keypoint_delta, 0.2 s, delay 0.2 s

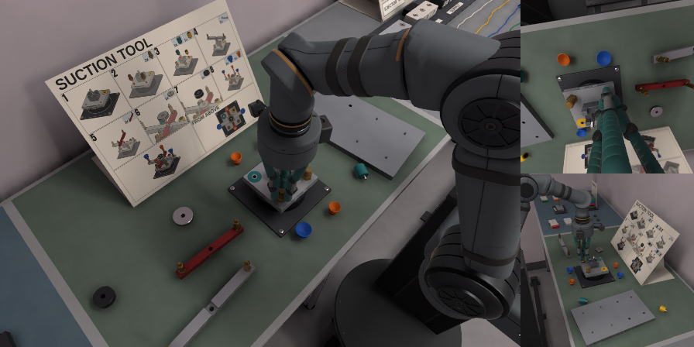R 46 589 372, 0 100 0, -20 0 -98, 16. Camera 675, 0 82 58, 100 0 0

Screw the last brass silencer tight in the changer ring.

R500500500506500492494500508
